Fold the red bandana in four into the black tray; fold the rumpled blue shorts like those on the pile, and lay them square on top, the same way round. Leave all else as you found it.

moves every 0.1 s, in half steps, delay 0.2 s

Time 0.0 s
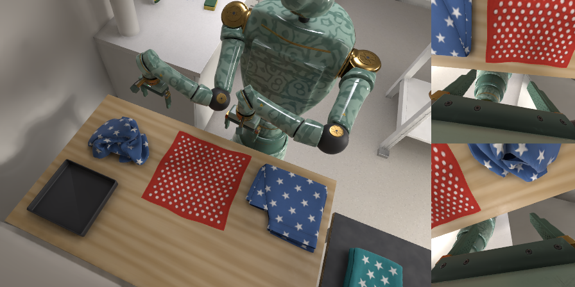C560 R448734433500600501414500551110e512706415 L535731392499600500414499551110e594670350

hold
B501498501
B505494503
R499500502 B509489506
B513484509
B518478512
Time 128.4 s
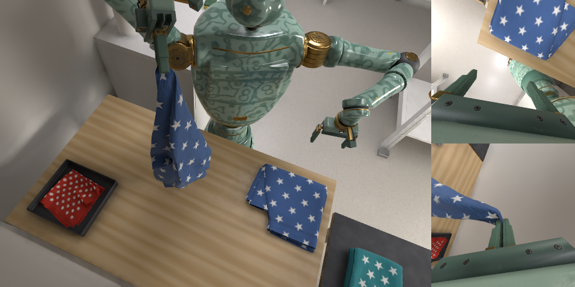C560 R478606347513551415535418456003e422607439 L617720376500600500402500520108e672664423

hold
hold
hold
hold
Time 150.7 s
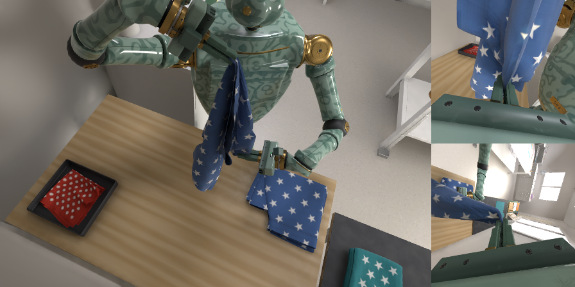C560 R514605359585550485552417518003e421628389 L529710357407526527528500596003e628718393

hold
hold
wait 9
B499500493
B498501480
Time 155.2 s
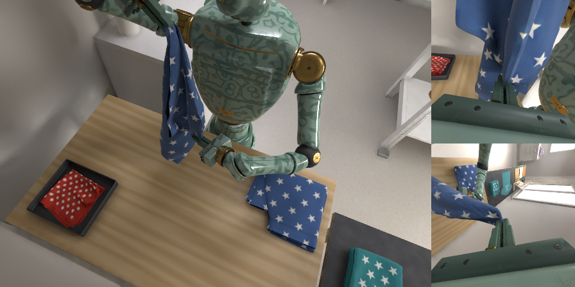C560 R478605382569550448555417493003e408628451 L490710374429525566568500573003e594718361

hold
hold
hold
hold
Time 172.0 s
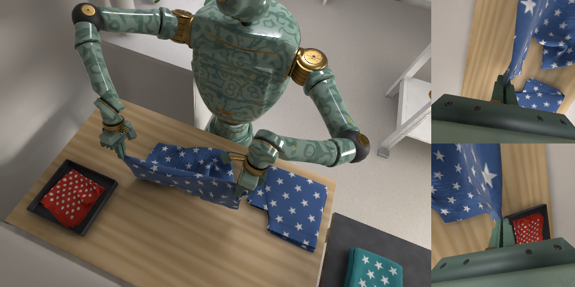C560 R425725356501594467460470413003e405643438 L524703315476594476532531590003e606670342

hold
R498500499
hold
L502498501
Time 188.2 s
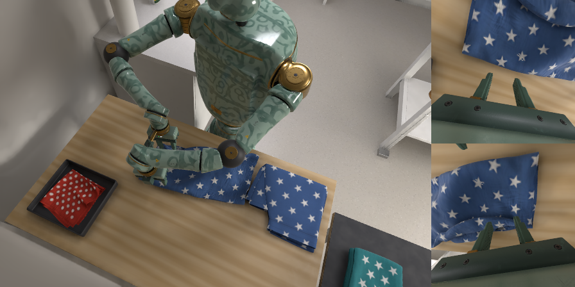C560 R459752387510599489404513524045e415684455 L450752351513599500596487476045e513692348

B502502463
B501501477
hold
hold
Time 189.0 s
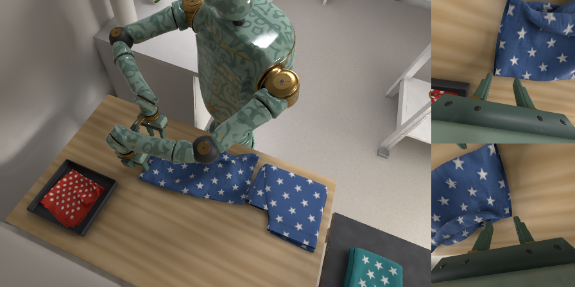C560 R450753397508599487408512538045e416685469 L436753363513599499592488462045e500692351

R497538500 L496538499499500502500
R497542500503500500500 L496540499
R499542502503500500500 L497540500
R500542503504498498500 L497540500497498500500
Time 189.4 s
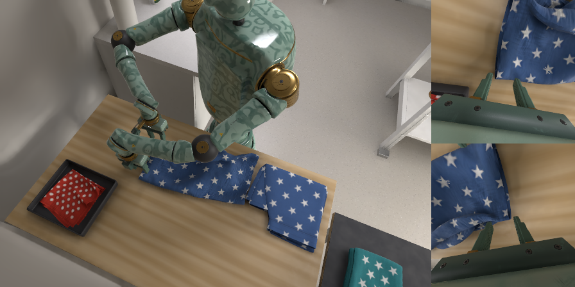C560 R449761397509599489408512537045e418689468 L435761362513599498592488463045e500695355

R500542500504498498500 L497540500
R500538500 L497538500499500502500
R500532500 L500532500
R500524500 L500524500
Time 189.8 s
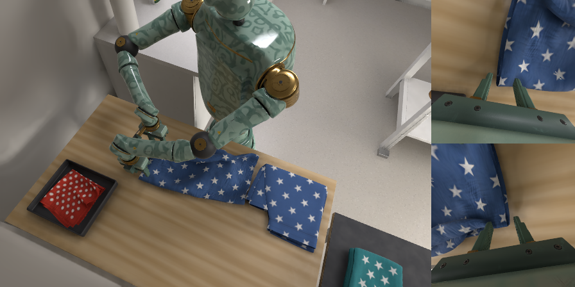C560 R449769397510599492408512537045e420695467 L435769362513599497592487463045e498698360

R500516500 L502516501
L500508500
R500502500
hold
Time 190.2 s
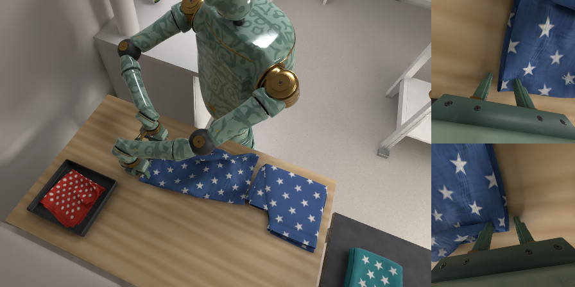C560 R449773397510599492408512537045e421697467 L435773363512599497592487463045e498699362

hold
hold
hold
hold
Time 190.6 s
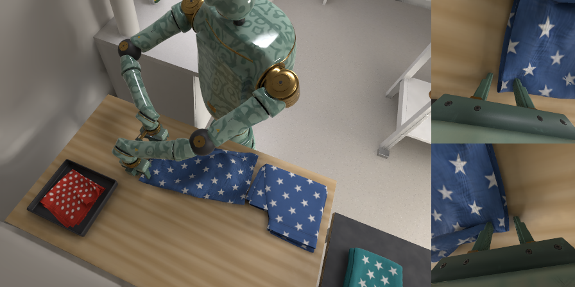C560 R449773397510599492408512537045e421697467 L435773363512599497592488463044e498699362

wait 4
R500502500
R500502500500500500496 L500504497498500499497
R503504500500500497500 L502504497
R504504498498500496495 L505504497498498496495
R505504497499500494500 L507506495498498493500
R507504498498500493494 L507506495498500493495
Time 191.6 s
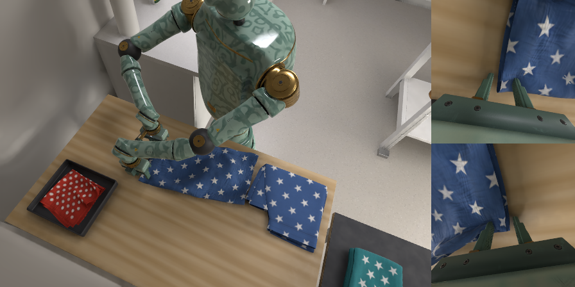C560 R450773397511599491408514537036e421697467 L435773363513599497592487463036e497699363

R508506496496500492500 L509506495498500493500
R508506496498500493495 L509506495496500492494
R511506496498500493500 L509506495496500492500
R511506496497500495494 L509506495498500493494
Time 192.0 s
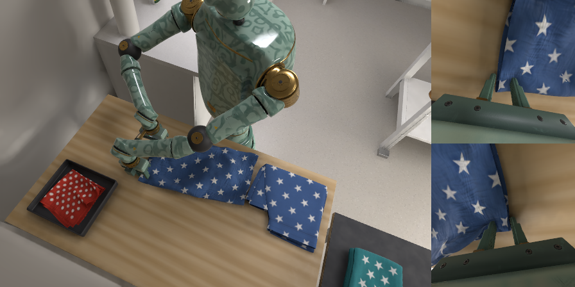C560 R450773397515598490409518537027e421698468 L435773362517598495591482463026e495698366

R512506494 L512506494
R511504496500500497493 L512506494500500497493
R512504494 L512504494
R508504496498500499494 L511504496500498500495
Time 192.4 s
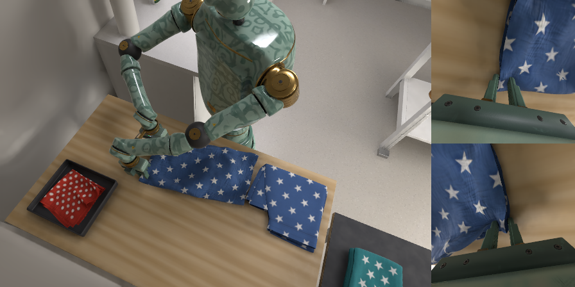C560 R451773397517598489409520536015e421698468 L436773362519598494591480463015e495698366

R508504499 L510504497
R507504501500500500494 L508502499501500498494
R506504499500500500494 L507502498501500498494
R506504499500500500495 L505504497500500500495
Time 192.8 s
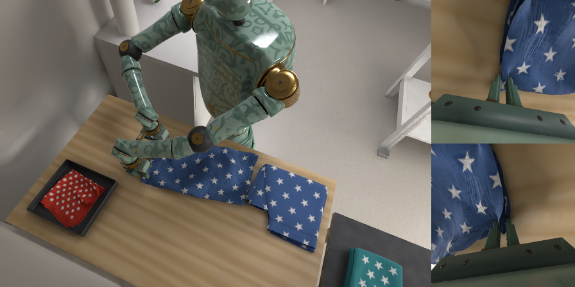C560 R453773396518598489409521536010e422698468 L438773361519598494591480464011e497699364

R504504501501500498495 L504504498500500500495
L504502498498500499495
hold
L503504500500500500500
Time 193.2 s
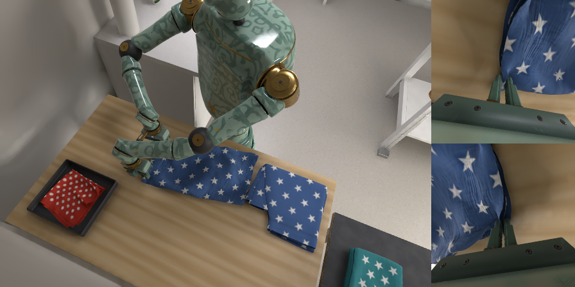C560 R453773396518598489409521536006e422699468 L438773361520598494591479464010e497699363

hold
hold
R502488501500500503500 L503488500502502501500
R502470501502500504500 L503470500
R500450500502502504500 L501450498503502502500
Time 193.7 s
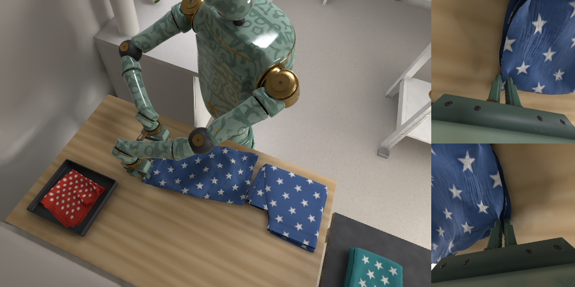C560 R453772396518598489409521536006e421698468 L438772361519598494591480464010e498699362

R500436500503502505500 L503436500505500504500
R499430502504498508500 L504432501505496507500e520476449
R499430502504494511500 L504432501505494509500
R500430503504492511500 L504432501504492511500
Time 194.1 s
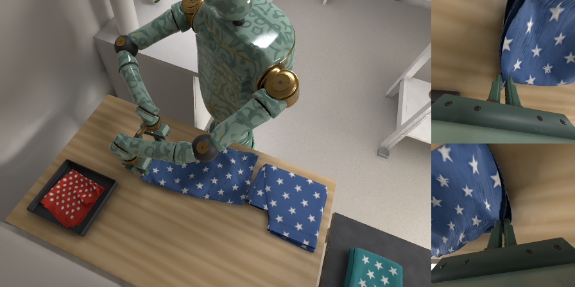C560 R453758396512599491408515536006e418690466 L439758361515599497592485464010e501696352

R500430503504490511500 L507430501504492511500
R499432504504490511500 L510430500504492511500
R500432503504492511500 L511430499504492511500
R500432503504492511500 L511430499505492509500
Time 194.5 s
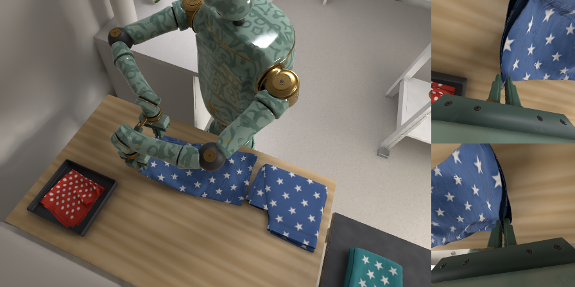C560 R453743396504600494405506530006e416678463 L440743361506600500595495469010e507691342

R502432504504492511490 L511432499504492508500
R501432506504492511500 L511432499503492510500
R499432504504492511500 L513432500503492510500
R499432502504492511500 L513432503505492509500
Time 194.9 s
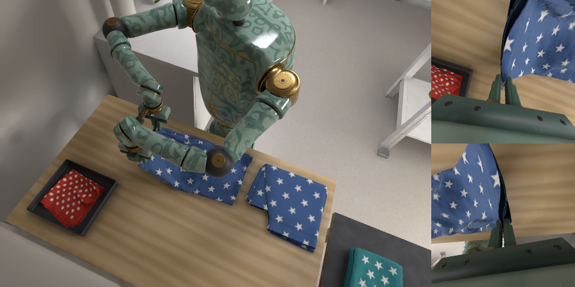C560 R453730397497600496403498525005e416665460 L442730360499600503597502474010e511684335

R499432502503492510500 L512430501505490509500
R498432503501488511500 L513432500501486511500
R495432503502482514500 L513432500500482513500
R495432503500478516500e508454503 L513432503502480514500
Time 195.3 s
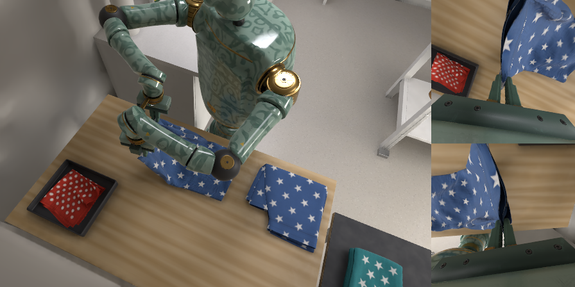C560 R452715397490599497402490518005e418652459 L445715360490599505598510483010e516676330

R493432502499478514500e508458506 L516432502502480514500e514478488
R488432503499478514500e508456509 L518434504499480514500e520464485
R486432504499478517500e507458513 L516434505499480514500
R487432507499478517500 L516432505502480514500
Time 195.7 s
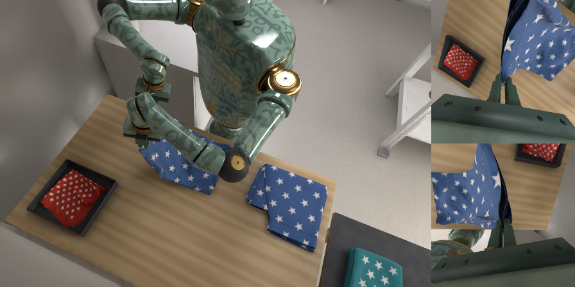C560 R449699398478597494402478500005e420642460 L449699361477597502597523500010e520668326

R485432506499480514500 L519432505502478514500
R485432503499478514500 L518432506499478514500
R485432503499478517500 L517434508499478514500
R485434506499478517500 L515434510500478516500
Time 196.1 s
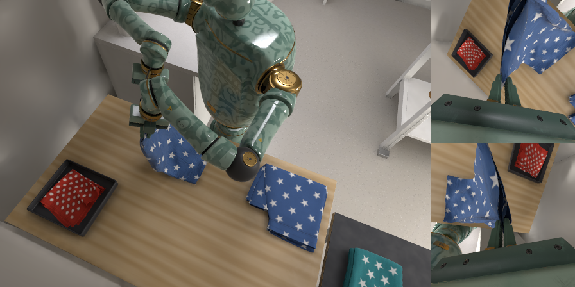C560 R447686399470595489406468486005e421634464 L452686362468595498594532513009e525658323

R486434504498478516500 L515434507500478516500
R486434502496478515500 L514434508497480513500
R487432500494478513500e501488518 L513434510494480513500
R487432500493478515500 L513432510492478514500
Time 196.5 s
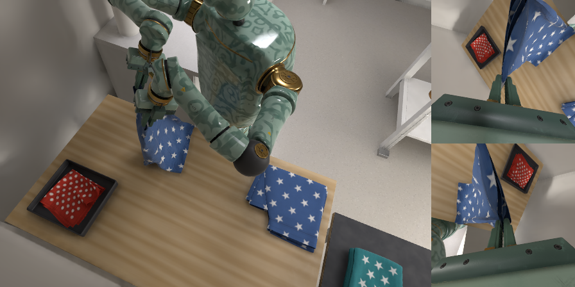C560 R443670399461590480415456470005e423628469 L455670364457590490585544529003e529647323

R487434500492476517500 L514434511492476514500
R488436499493476515500 L516436512494478513500
R487438497493478515500 L514438511494478513500
R487444497494480513500 L511444511493480512500e504452524
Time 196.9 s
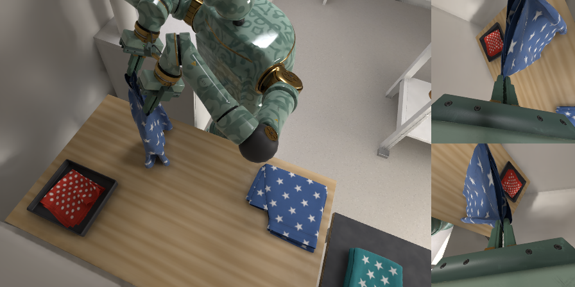C560 R440656399456584468427446459005e423626473 L458656366450584478574554541003e532634327

R491452498494482511500 L510452510494482511500
R493464499495488509500 L507464508497486508500
R496474499497492508500 L503476505496490505500
R498486499 L503488502498496503500
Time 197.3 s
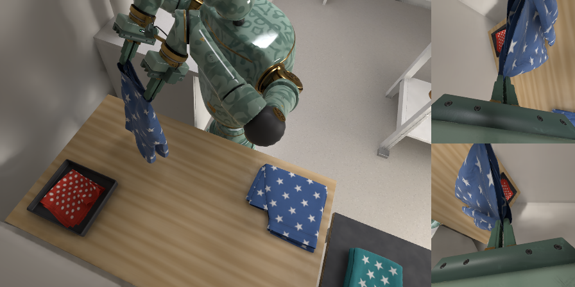C560 R438647399454580461435440454005e422625476 L460647368448580469565560547003e533624331

R500496500499498502500
hold
L502498501
hold
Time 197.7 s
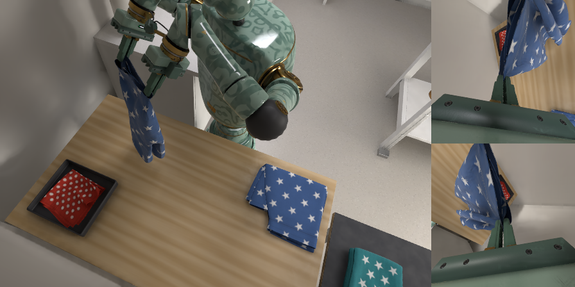C560 R437646398454579459437438453005e422626476 L460646368448579467563562547003e533623332

hold
hold
R503498502
L502498501
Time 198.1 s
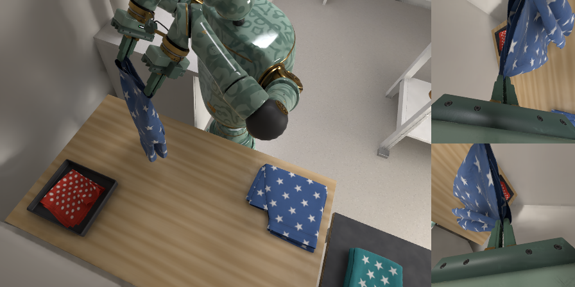C560 R437646398454579459437438453005e422626476 L460646368448579467563562547003e533623332

hold
hold
hold
hold
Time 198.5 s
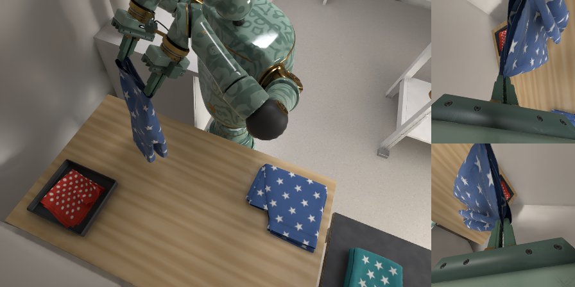C560 R438646399454579459437438453005e422625476 L460645368448579467563562547003e533623333

hold
hold
hold
hold
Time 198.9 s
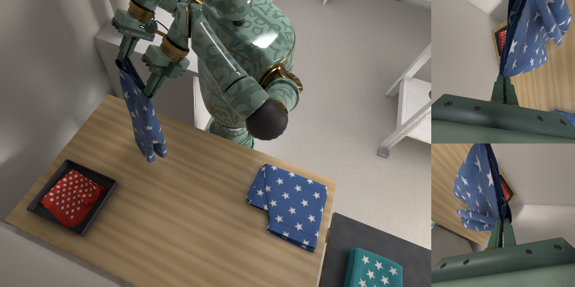C560 R438646399454579459437438453005e422625476 L460645368448579467563562547003e533623333

hold
hold
hold
hold
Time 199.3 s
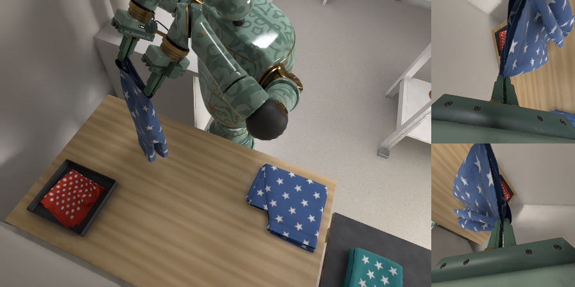C560 R438646399454579459437438453005e422625476 L460645368448579467563562547003e533623332

hold
hold
hold
hold
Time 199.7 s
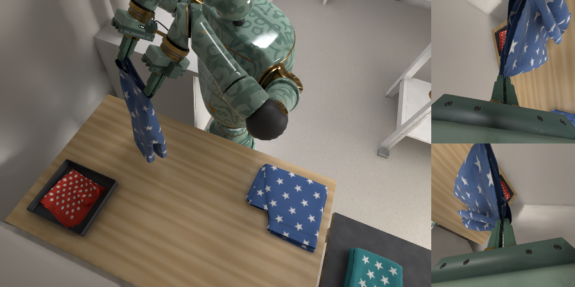C560 R438646399454579459437438453005e422625476 L460645368448579467563562547003e533623332

hold
hold
hold
hold
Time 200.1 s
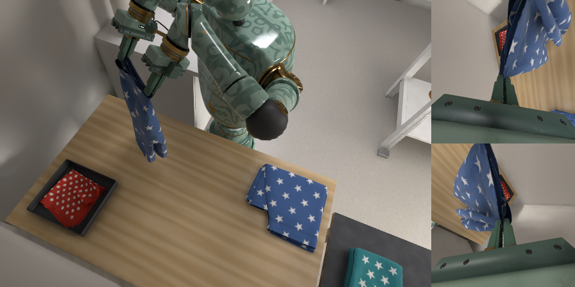C560 R438646399454579459437438453005e422625476 L460645368448579467563562547003e533623332

hold
hold
hold
hold
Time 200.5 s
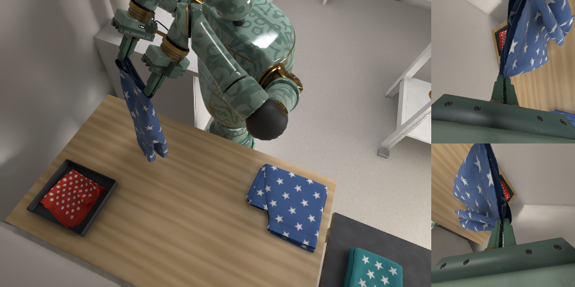C560 R438646399454579459437438453005e422625476 L460645368448579467563562547003e533623332

hold
hold
hold
hold
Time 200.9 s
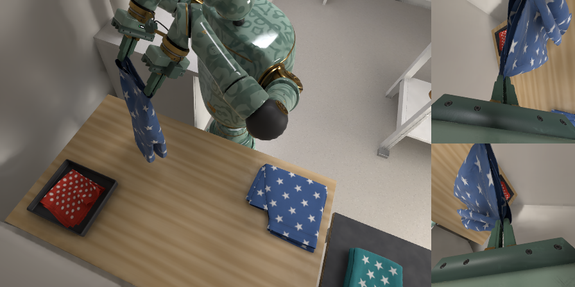C560 R438646399454579459437438453005e422625476 L460645368448579467563562547003e533623332

hold
hold
hold
hold
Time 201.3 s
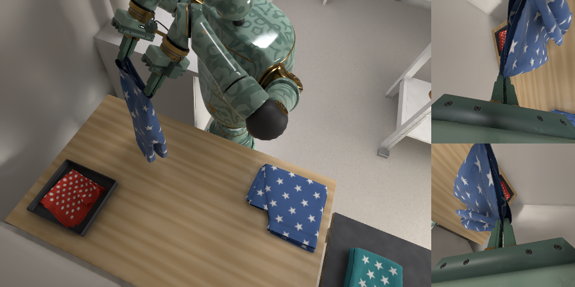C560 R438646399454579459437438453005e422625476 L460645368448579467563562547003e533623332

hold
hold
hold
hold
hold
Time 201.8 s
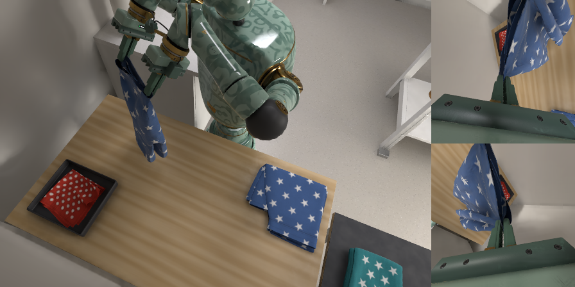C560 R438646399454579459437438453005e422625476 L460645368448579467563562547003e533623332

hold
hold
hold
hold
hold
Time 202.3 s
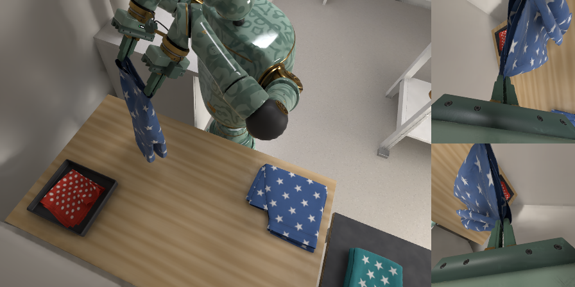C560 R438646399454579459437438453005e422625476 L460645368448579467563562547003e533623332

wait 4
R500496500504500501500 L500500500503500500500
R500492500508500499500 L500500500507500498500
R503490500514502498500 L502502501511500496500
R503490500517504498500 L502504501514500496500
R503488500517502498500 L502504501517500495500
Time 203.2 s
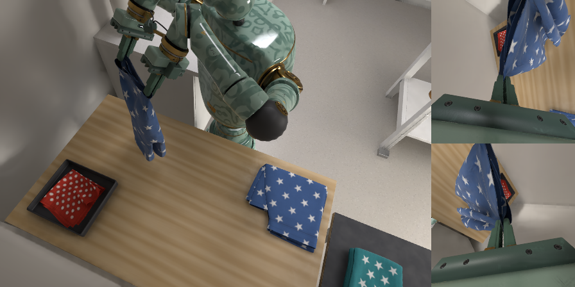C560 R438645398454581464436442449005e424623475 L460646368449581471564558550003e533623332

R502488501518502499500 L500502503517500495500
R502488501518502499500 L500502503515500497500
R502486501518504499500 L502504501515500497500
R503488500518504499500 L502504501515500494500
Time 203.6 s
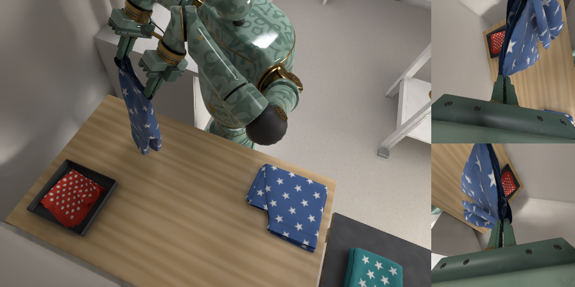C560 R438643398455586477434450443005e429617471 L460647369452586481566550556003e534626330

R503488500517502498500e531470486 L502504501515500494500
R502488501517502498500e531470489 L499502502514500496500
R502488501514502498500e530474491 L500502503512502497500
R502490501510502500500e523480493 L502500501508500499500
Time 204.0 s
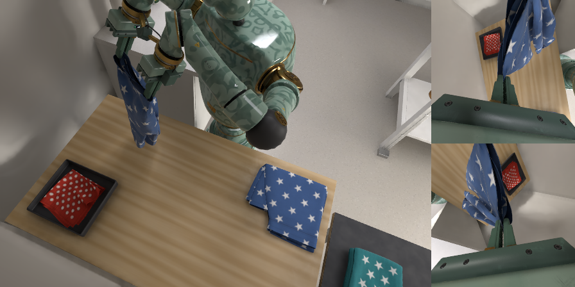C560 R438640398456589491432460438005e436611468 L460648369456589492568539562003e534628329

R502494501507500501500e518486496 L502500501506500499500
R502496501
R502498501501500498500
hold
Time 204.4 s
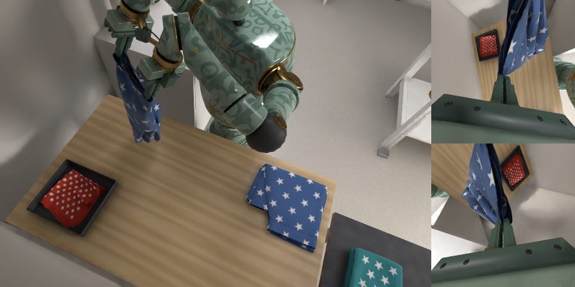C560 R438639398456590495432463437005e440608467 L460648369456590496569537563003e534629328

hold
hold
hold
hold
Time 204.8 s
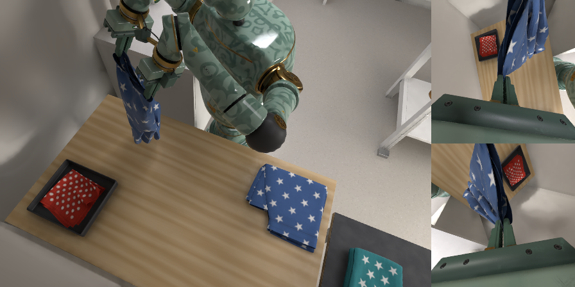C560 R438639398457590495431463437005e440608467 L460648369456590495569537563003e534629328

hold
hold
hold
hold
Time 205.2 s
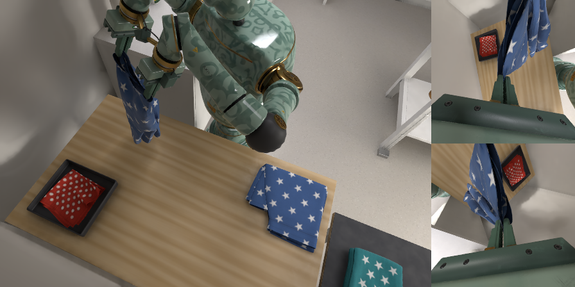C560 R438639398457590495431463437005e440608467 L460648369456590495569537563003e534629328

hold
hold
hold
hold
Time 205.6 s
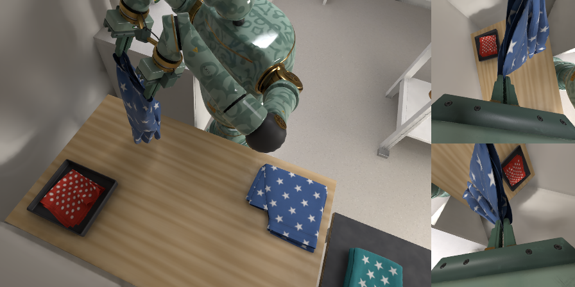C560 R438639398457590495431463437005e440608467 L460648369456590495569537563003e534629328

hold
hold
hold
hold
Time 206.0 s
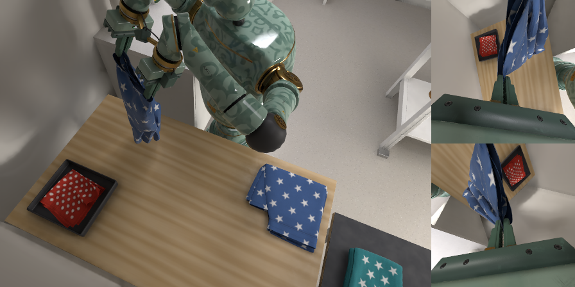C560 R438639398457590495431463437005e440608467 L460648369456590495569537563003e534629328

hold
hold
hold
hold
